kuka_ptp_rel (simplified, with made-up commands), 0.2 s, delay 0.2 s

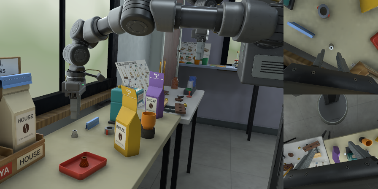R joints 120 15 -80 144 -75 31 -135, 300 -104 306, 0 0 -100, 0 100 0, 110. L joints 94 16 -124 47 -68 25 144, 673 297 88, 0 0 -100, -32 95 0, 38. Torso joints 700. Base. Camera 190 1073 364, 29 -93 -21, -95 -31 7

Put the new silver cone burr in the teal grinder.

R: PTP_REL {A1 -0.06, A2 0.02, A3 -0.08, A4 -0.16, A5 -0.08, A6 -0.02, A7 -0.23}
L: PTP_REL {A1 -0.45, A2 -0.39, A3 -0.33, A4 -1.02, A5 0.24, A6 0.42, A7 -0.37}
